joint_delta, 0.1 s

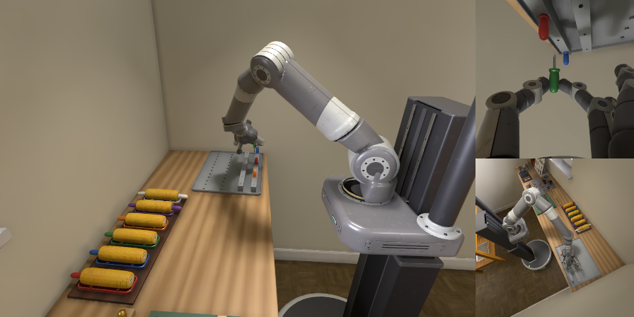R joints 15 47 -36 101 -59 41 20, 381 -568 150, -35 -71 -61, 89 -46 3, 11, tips 0 -19 176, 30 99 175, 0 15 178, -30 99 175. Torso joints 810. Base. Camera 413 692 660, 4 -90 -43, -100 -4 1

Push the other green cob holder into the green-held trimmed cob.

R460450521535529539517489t500508497i500500500m500485494r500500500 B500500500
